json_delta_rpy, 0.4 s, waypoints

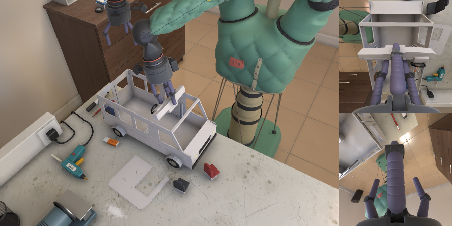R 470 -401 278, 0 0 -100, 0 -100 0, 102. L 593 -117 210, 0 27 -96, 88 45 13, 35. Camera 1129 281 874, -54 -40 -74, -56 83 -4

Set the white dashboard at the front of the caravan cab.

{"right": {"position": {"x": -0.1, "y": -0.1, "z": 0.0}}, "left": {"position": {"x": -0.7, "y": 37.8, "z": -94.0}, "rotation": {"roll": 9.3, "pitch": 0.0, "yaw": -0.3}, "grip": 0.25}}
